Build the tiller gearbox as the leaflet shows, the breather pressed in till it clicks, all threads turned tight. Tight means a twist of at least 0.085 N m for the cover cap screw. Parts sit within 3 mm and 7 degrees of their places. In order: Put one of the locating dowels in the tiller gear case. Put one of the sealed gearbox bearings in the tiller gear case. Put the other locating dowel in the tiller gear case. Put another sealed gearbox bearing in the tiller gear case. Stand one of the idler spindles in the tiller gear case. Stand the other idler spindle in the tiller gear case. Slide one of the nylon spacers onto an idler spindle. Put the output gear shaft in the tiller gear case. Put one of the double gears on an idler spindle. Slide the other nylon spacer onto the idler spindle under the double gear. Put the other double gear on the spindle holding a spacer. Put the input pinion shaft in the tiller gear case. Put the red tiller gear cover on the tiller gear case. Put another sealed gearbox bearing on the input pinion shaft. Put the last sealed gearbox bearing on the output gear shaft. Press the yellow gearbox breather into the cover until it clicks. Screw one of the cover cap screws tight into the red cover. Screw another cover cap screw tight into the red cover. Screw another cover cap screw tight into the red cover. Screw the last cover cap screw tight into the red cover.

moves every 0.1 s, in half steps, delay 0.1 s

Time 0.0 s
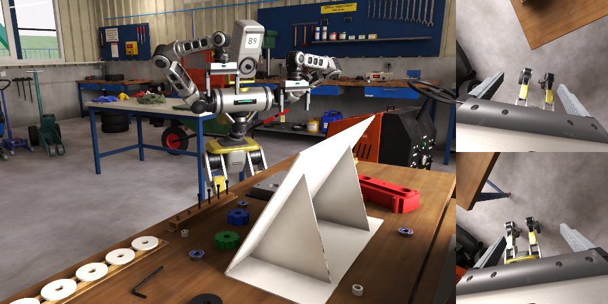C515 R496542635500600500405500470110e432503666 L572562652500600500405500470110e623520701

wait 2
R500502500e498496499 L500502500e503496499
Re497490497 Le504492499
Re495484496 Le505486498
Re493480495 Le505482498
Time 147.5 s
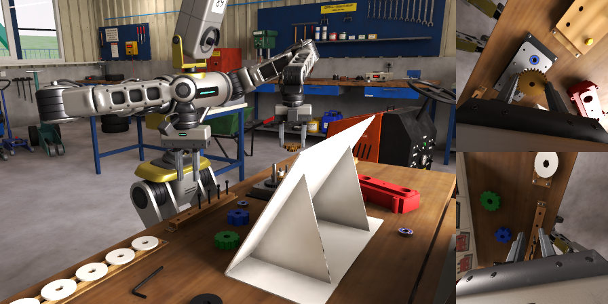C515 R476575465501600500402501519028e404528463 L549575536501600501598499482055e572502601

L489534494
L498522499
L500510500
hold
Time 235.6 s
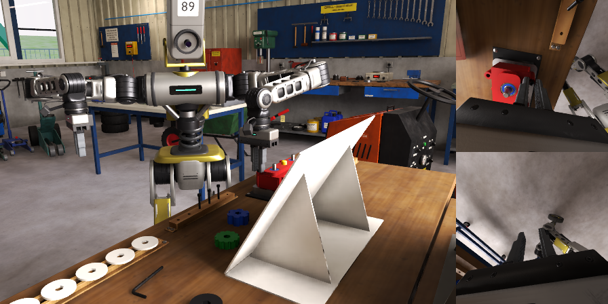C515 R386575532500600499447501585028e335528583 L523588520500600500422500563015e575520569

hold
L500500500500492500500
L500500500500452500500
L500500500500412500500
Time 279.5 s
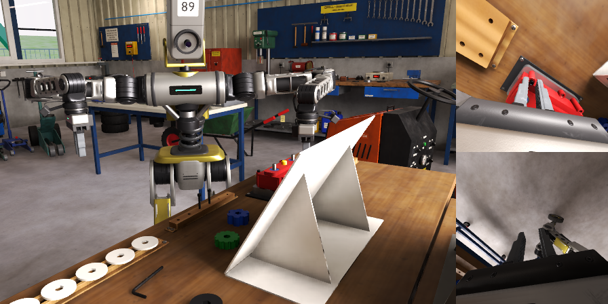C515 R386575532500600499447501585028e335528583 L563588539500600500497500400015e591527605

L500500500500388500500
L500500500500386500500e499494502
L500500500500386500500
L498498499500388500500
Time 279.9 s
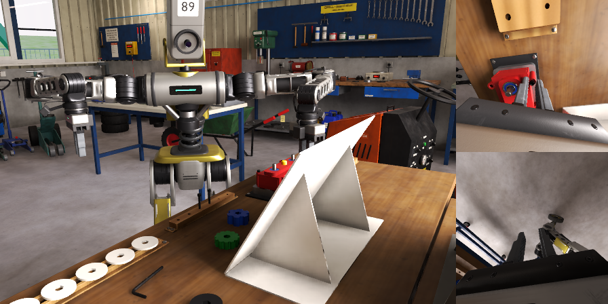C515 R386575531500600499447501585028e335528583 L563588538500600500572500431015e591527605

L500500500500388500500
L500500500500388500500
L500500500500388500500
L500500500500386500500
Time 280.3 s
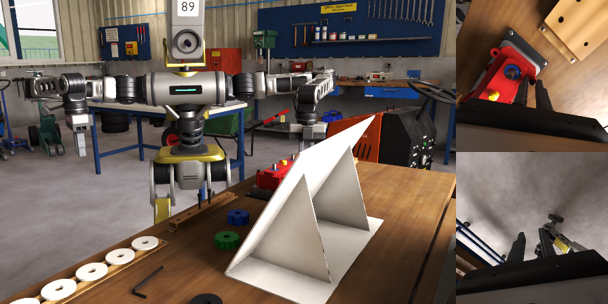C515 R386575532500600499447501585028e335528583 L563588538500600500600500507015e591527605

L500500500500386500500e498494499
L500500500500388500500
L501500498500388500500
L502502501500388500500
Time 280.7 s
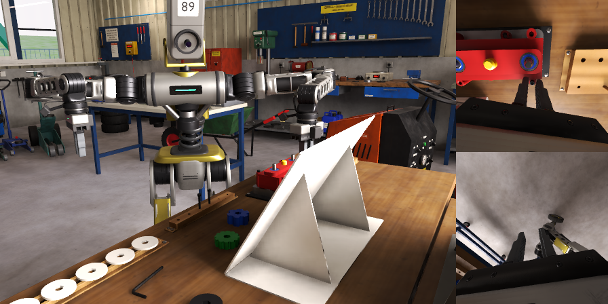C515 R386575532500600499447501585028e335528583 L563588538500600500562500579015e591527605

L500500500500388500500
L499500502502388501500
L500500500502386501500e499494497
L500500500500386500500
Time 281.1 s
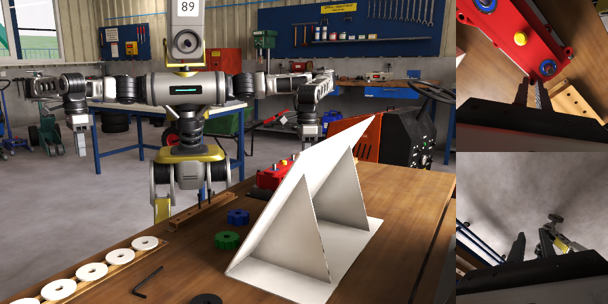C515 R386575532500600499447501585028e335528583 L563588539500600500483500599015e591527605

L501498498500388500500
L500500500500412500500
L500500500500456500500
hold
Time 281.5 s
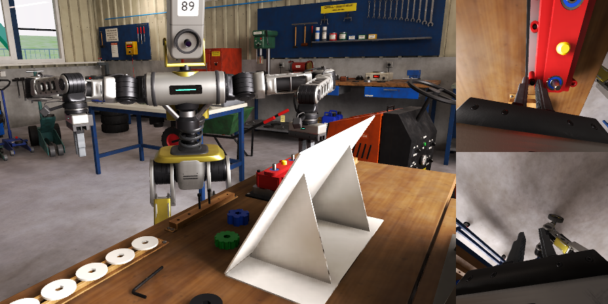C515 R386575532500600500447501585028e335528583 L563588538500600500423500564015e591527605

hold
L500500500500500500485
hold
hold
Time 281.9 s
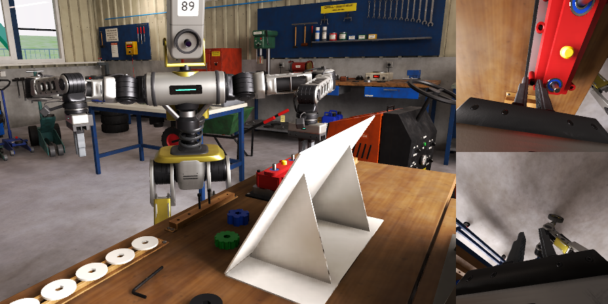C515 R386575532500600499447501585028e335528583 L563588539500600500422500563009e591527605

hold
L500500500500526500500
L500500500500570500500
L500500500500602500500
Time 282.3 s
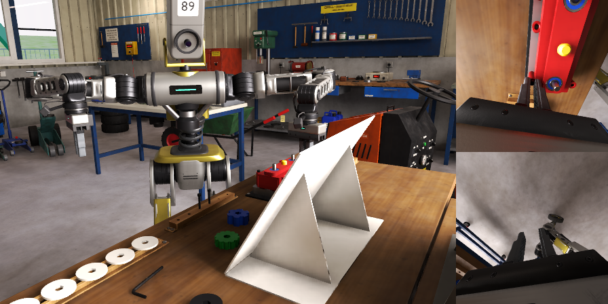C515 R386575532500600499447501585028e335528583 L563588539500600500439500579009e591527605

L500500500500612500500e498494499
L500500500500612500500
L501500498500612500500
L501500498500612500500
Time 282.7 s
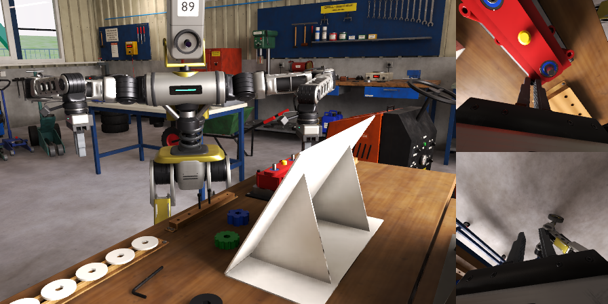C515 R386575532500600499447501585028e335528583 L563588539499600500517500598009e591527605

L501500498498614499500
L501500498498614499500
L501502498498612499500
L501502498500612500500e499492502
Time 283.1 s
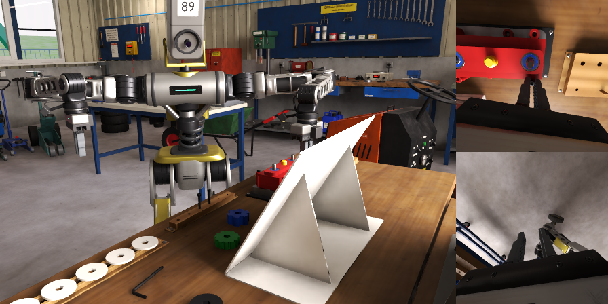C515 R386575532500600499447501585028e335528583 L563588539500600500585500553009e591527605

L501502498500614500500
L501502498500614500500
L501502498497612501500
L501502498497612501500
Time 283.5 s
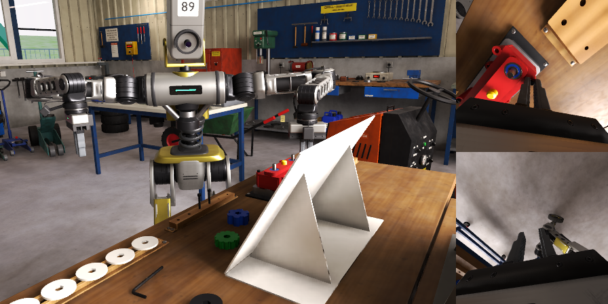C515 R386575532500600499447501585028e335528583 L563588539500600500596500472009e591527605

L501502498500612500500
L501502498500612500500
L501502498500614500500e500498500
L501502498498614499500
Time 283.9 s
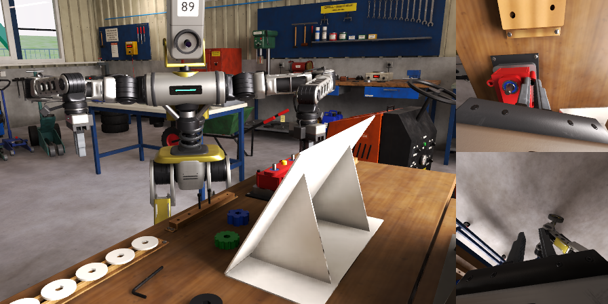C515 R386575532500600499447501585028e335528583 L563588539500600500544500410009e591527605

L501502498498612499500
L500502500500612500500
L500502500500612500500e498496499
L500502500500614500500
